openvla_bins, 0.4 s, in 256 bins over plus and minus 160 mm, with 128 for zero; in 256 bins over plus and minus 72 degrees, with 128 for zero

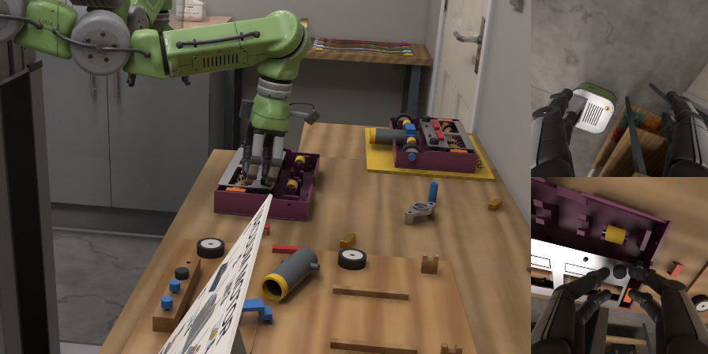R -13 -5 1326, -18 93 32, 16 35 -92, 25, tips 19 -21 147, 18 20 146, -18 21 147, -18 -21 147. L -285 -260 1928, -4 94 35, 95 -7 29, 126, tips 18 74 147, 18 -74 147, -18 -74 147, -18 74 147. Base. Camera 524, 4 -94 -35

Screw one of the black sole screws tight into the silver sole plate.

128 129 126 129 108 121 53 128 127 128 128 128 128 128 128 128 128 128 128 128 128 128 128 128 128 255 128 128 128 128 128 128 128 128 128 128 128 128 128 128 128
